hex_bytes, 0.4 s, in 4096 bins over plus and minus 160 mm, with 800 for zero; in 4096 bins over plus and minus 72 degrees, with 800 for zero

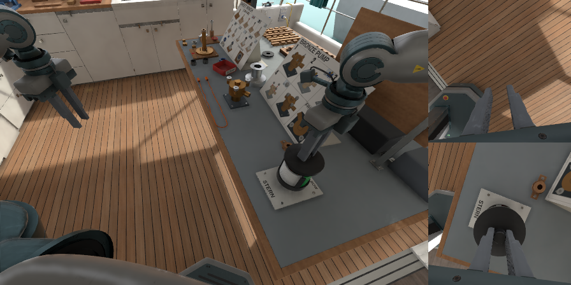R 257 404 305, 1 100 0, 87 0 50, 22. L -423 391 427, 1 100 0, 14 0 99, 29. Base. Camera 579, 0 76 65, 100 0 0

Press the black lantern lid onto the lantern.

80180182B800800800FFF800800800800800800C6B800800800
